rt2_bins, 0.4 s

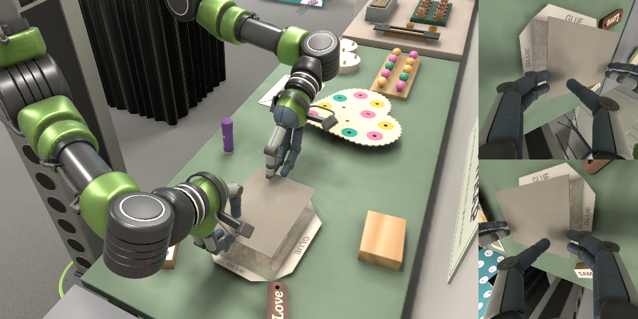R 482 -258 88, 10 50 -86, -16 -85 -51, 25, tips 0 -21 145, 12 21 147, -12 21 147. L 514 -101 89, -10 -50 -86, -16 -85 51, 25, tips 0 22 146, 12 -20 147, -12 -20 147. Base. Camera 673 -654 601, -30 70 -65, 93 36 -3

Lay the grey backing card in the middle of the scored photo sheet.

0 128 129 102 128 128 128 236 128 128 128 128 128 127 128 127 127 128 129 102 128 128 128 235 128 128 128 128 128 128 128 128 128 128 128 128
